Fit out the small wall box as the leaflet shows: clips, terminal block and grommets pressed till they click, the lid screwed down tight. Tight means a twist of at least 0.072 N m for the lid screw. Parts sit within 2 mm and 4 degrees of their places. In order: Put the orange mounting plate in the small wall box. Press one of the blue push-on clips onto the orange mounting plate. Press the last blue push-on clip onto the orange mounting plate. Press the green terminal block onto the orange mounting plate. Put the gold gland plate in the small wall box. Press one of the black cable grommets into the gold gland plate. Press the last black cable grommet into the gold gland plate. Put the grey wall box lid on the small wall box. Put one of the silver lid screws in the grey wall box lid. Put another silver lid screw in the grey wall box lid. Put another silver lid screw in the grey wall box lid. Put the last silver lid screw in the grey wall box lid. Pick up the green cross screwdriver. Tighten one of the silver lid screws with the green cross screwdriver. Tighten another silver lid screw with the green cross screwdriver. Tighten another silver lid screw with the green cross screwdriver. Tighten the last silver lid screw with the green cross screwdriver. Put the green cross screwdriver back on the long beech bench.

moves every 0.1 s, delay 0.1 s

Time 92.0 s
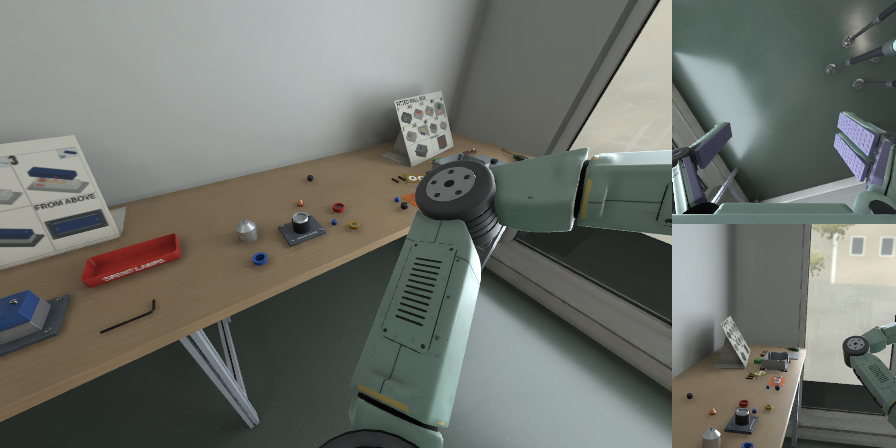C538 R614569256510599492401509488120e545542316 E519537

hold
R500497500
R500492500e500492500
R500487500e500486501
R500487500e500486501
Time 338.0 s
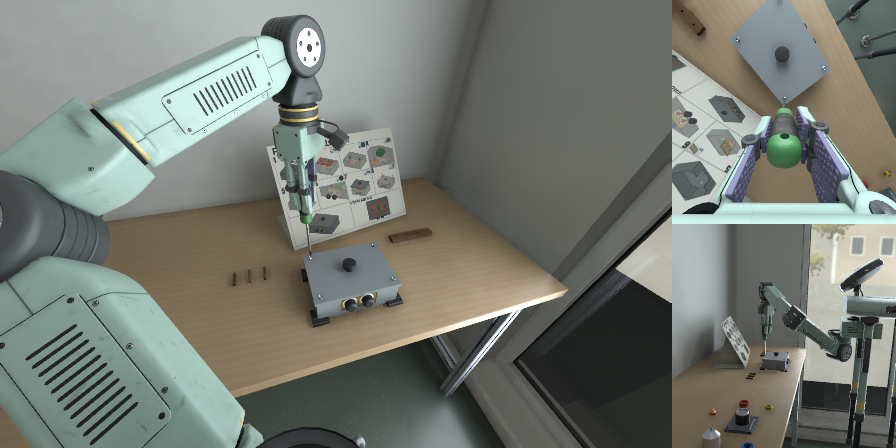C538 R488560351500600500472500404031e435530285 E484537

R500499501500441500500e500503503
R500499500500441500500e501498500
R500499500500440500500e500499500
R499499500500440500500e500501501
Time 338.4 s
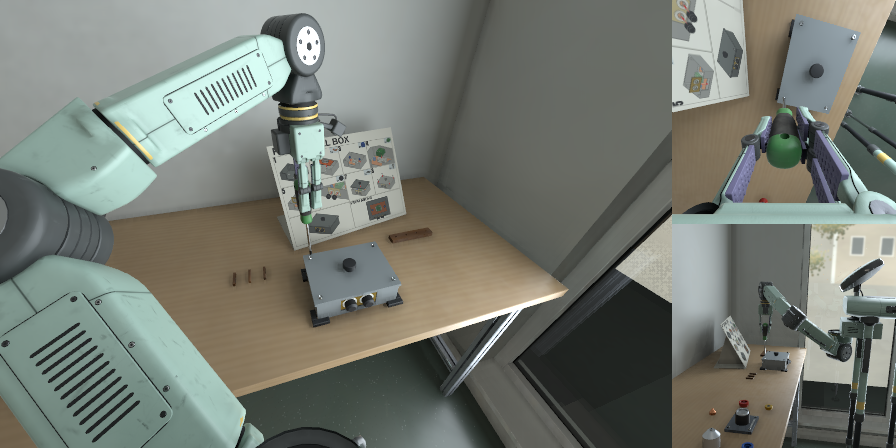C538 R488559351500600500557500418031e435530285 E484537

R499499500500440500500e501499499
R500499500500440500500e501498499
R500499499500441500500e500500501
R500499499500439500500e500499500
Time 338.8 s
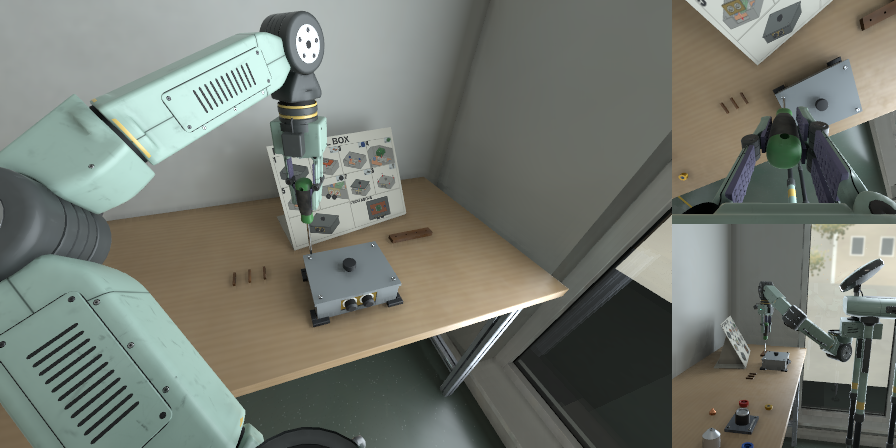C538 R488559351500600500600500493031e435529285 E484537

R500499499500439500500e501497498
R500499499500439500500e500500500
R500500499500440500500e500499499
R500500499499442500500e500501501
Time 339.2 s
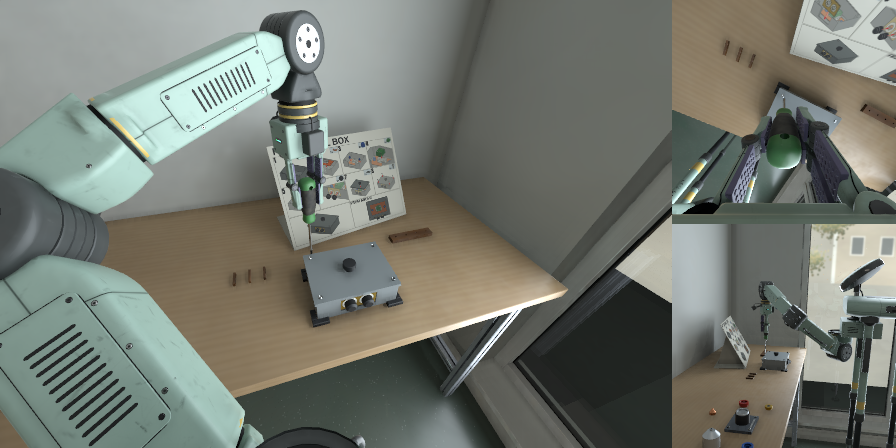C537 R488559351500600500566500575031e435529285 E484537

R500500499500447500500e500499499
R500500500500457500500e499502501
R500499500500475500500e499504503
R501500500500491500500
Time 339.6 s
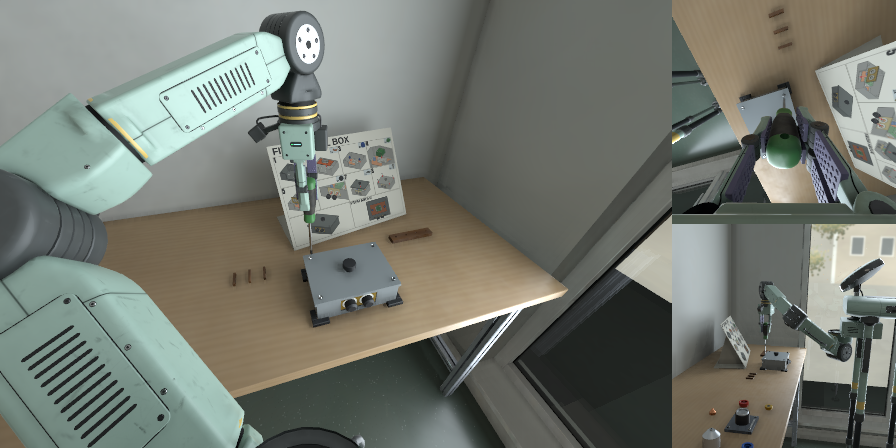C538 R487559351500600500496500600031e435530284 E484537

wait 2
R500499500
hold
R499500500
R497504500
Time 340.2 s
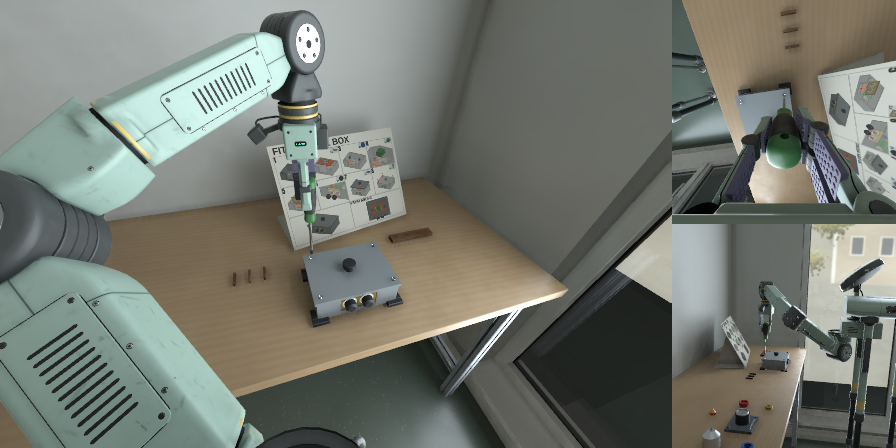C538 R488559351500600500488500599031e435530285 E484537

R496507499
R497509499
R499508500500502500500
R500505501500512500500
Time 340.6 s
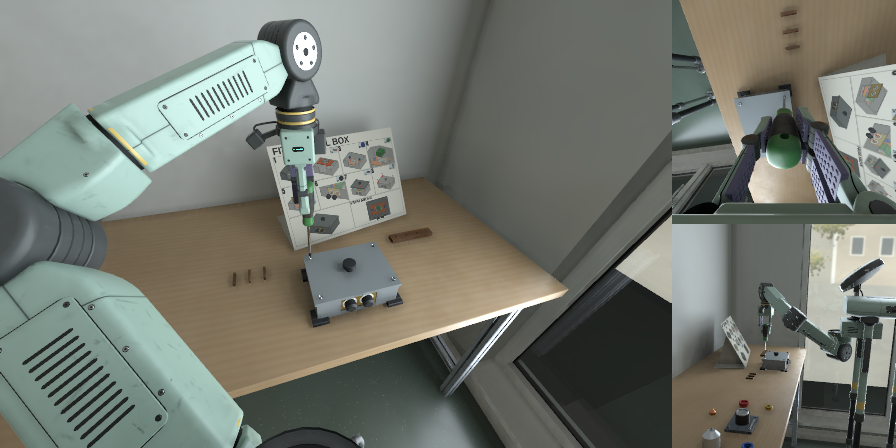C538 R486561351500600500488500599031e433531284 E484537

R499503501499526500500
R499503501499542500500
R499503501500553499500
R500503501500559500500e498515510
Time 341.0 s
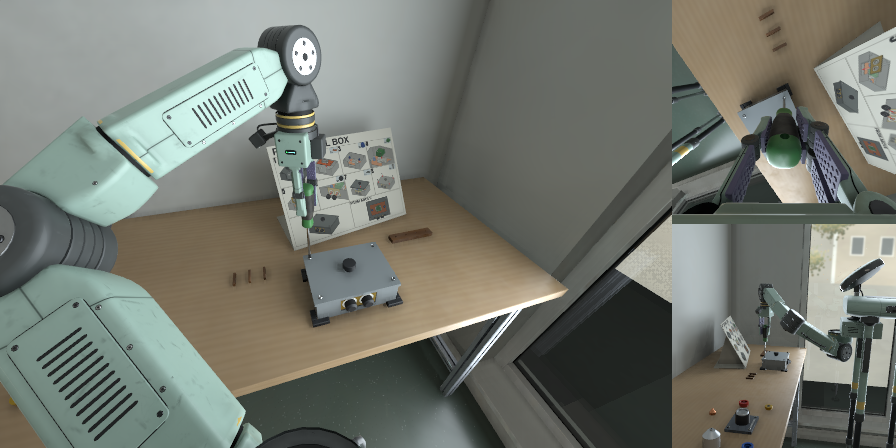C537 R486562351500600500525500597031e432536287 E484537

R500503501500562500500e500505504
R500503501500560500500e500504503
R500503501500560500500e500502502
R501503502500560500500e501499501
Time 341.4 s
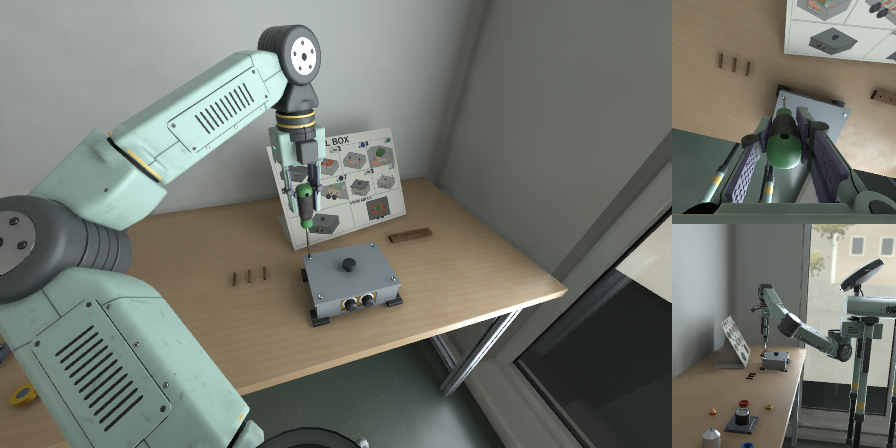C537 R486562351500600500591500542031e432539290 E484537

R501503501500560500500e500501501
R501503501500561500500e500501501
R501503501500560500500e500501501
R501503501500560500500e500501501
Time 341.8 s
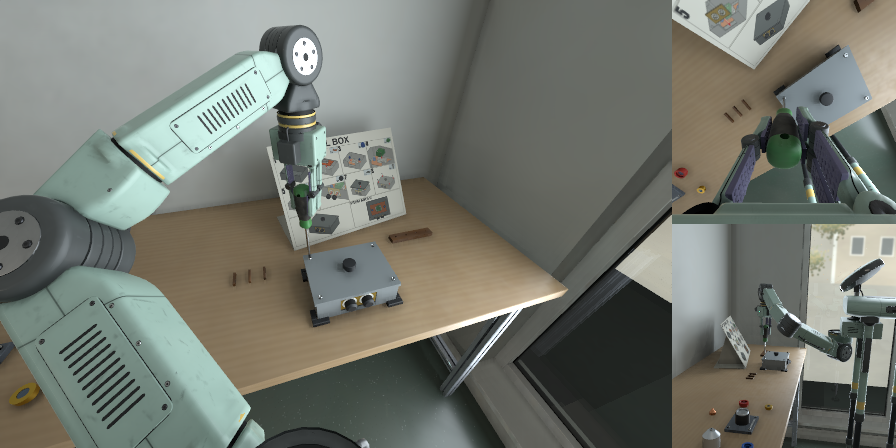C537 R487562351500600500590500456031e432539290 E484537

R501503500500560500500e499501500
R501503500500561500500e499502500
R501503500500562500500e499501499
R500503500500560500500e499502500
